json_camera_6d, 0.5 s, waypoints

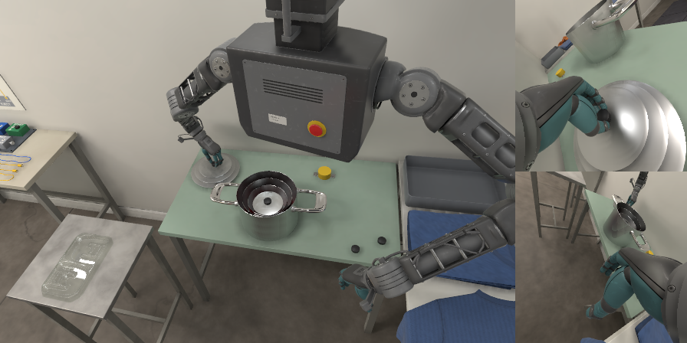R 279 354 959, 21 77 60, -52 -43 74, 79, tips 15 0 124, 21 93 125, 4 94 126, -12 94 122. L -211 -43 1646, 12 70 70, -83 -32 46, 23, tips 14 -27 124, 24 -64 126, 5 -65 125, -10 -43 56. Base. Camera 1171, -11 -70 -71
{"right": {"position": [0.279, 0.354, 0.959], "rotation": [-0.827, 0.464, -0.317, -0.523, -0.429, 0.736], "gripper": 0.079, "thumb": [0.015, 0.000, 0.124], "index": [0.021, 0.093, 0.125], "middle": [0.004, 0.094, 0.126], "ring": [-0.012, 0.094, 0.122]}, "left": {"position": [-0.211, -0.043, 1.646], "rotation": [-0.551, 0.638, -0.538, -0.826, -0.323, 0.463], "gripper": 0.023, "thumb": [0.014, -0.027, 0.124], "index": [0.024, -0.064, 0.126], "middle": [0.005, -0.065, 0.125], "ring": [-0.010, -0.043, 0.056]}, "base": [0.000, 0.000, 0.000]}

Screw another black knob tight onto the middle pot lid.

{"right": {"position": [0.280, 0.354, 0.958], "rotation": [-0.829, 0.459, -0.320, -0.522, -0.428, 0.737], "gripper": 0.079, "thumb": [0.015, 0.000, 0.124], "index": [0.021, 0.093, 0.125], "middle": [0.004, 0.094, 0.126], "ring": [-0.012, 0.094, 0.122]}, "left": {"position": [-0.211, -0.043, 1.646], "rotation": [-0.915, 0.352, -0.197, -0.385, -0.619, 0.684], "gripper": 0.027, "thumb": [0.013, -0.023, 0.124], "index": [0.024, -0.068, 0.126], "middle": [0.005, -0.068, 0.125], "ring": [-0.010, -0.043, 0.056]}, "base": [0.000, 0.001, 0.000]}
